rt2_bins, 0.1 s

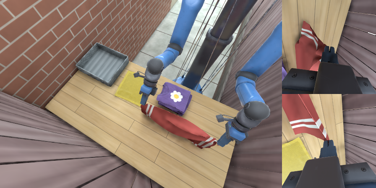R 605 -220 291, 53 1 -85, 84 1 53, 2. L 602 212 291, 53 0 -85, 85 0 53, 2. Base. Camera 828 -82 977, -34 -23 -91, -50 86 -3

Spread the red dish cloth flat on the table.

0 132 128 125 128 128 128 241 132 128 125 128 128 128 246 128 128 128
